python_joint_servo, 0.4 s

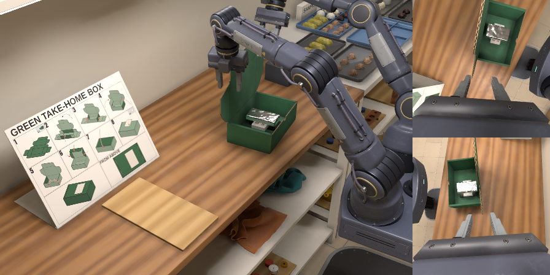R joints 1 43 3 36 5 102 -90, 595 -204 230, -2 45 -89, 100 4 0, 41. L joints -14 35 4 52 -13 95 -63, 554 136 241, 2 -16 -99, -98 -19 2, 48. Torso joints 392. Base. Camera -158 1454 1065, 43 -71 -56, -86 -51 -1
right.servo_j([0.011, 0.750, 0.044, 0.632, 0.092, 1.776, -1.569])
right.gripper.move(0.041)
left.servo_j([-0.237, 0.613, 0.077, 0.914, -0.228, 1.652, -1.100])
left.gripper.move(0.048)
torso.move(0.392)
base.move(0.000, 0.000, 0.000)

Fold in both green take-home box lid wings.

right.servo_j([0.016, 0.753, 0.053, 0.656, 0.101, 1.752, -1.581])
left.servo_j([-0.184, 0.691, 0.098, 0.806, -0.235, 1.676, -1.277])
left.gripper.move(0.042)
